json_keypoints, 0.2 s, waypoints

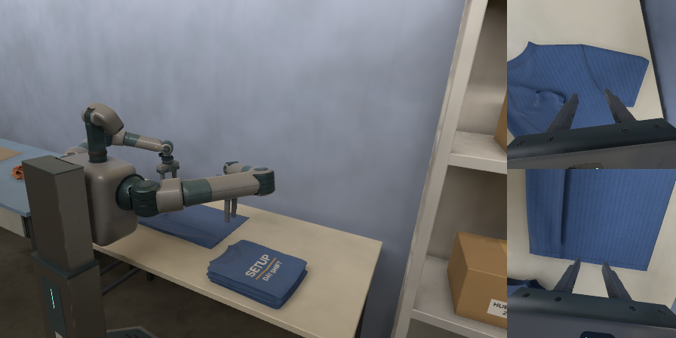R 595 -229 878, -2 0 -100, 100 9 -2, 53. L 668 274 880, 2 -1 -100, 99 -14 2, 65. Base. Camera -666 -1124 1664, 81 49 -32, 53 -84 5
{"right": {"points": [596.9, -229.3, 997.5, 558.8, -232.1, 878.2, 631.1, -225.5, 877.0]}, "left": {"points": [665.1, 274.8, 999.7, 709.9, 268.0, 880.7, 625.6, 280.0, 878.8]}, "base": [0.0, 0.0, 0.000]}

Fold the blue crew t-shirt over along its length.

{"right": {"points": [656.4, -223.7, 995.4, 621.6, -226.6, 875.8, 688.9, -220.5, 875.1]}, "left": {"points": [725.2, 286.2, 996.5, 766.3, 282.8, 877.4, 689.3, 288.3, 875.7]}, "base": [0.2, 0.0, 0.000]}
